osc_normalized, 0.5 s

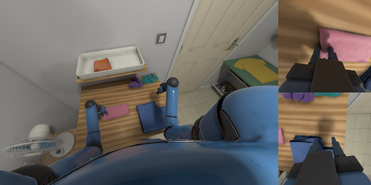R 491 -317 943, 33 6 -94, 18 -98 0, 47. L 484 218 776, 0 -17 -99, 1 -99 17, 30. Base. Camera 98 -18 1629, 53 -14 -84, -26 -97 0

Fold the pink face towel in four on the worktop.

[0.000, 0.000, 0.000, 0.000, 0.000, 0.000, 0.01, -0.002, -0.039, -0.010, 0.000, 0.000, 0.000, 0.57, 0.000, 0.000, 0.000]
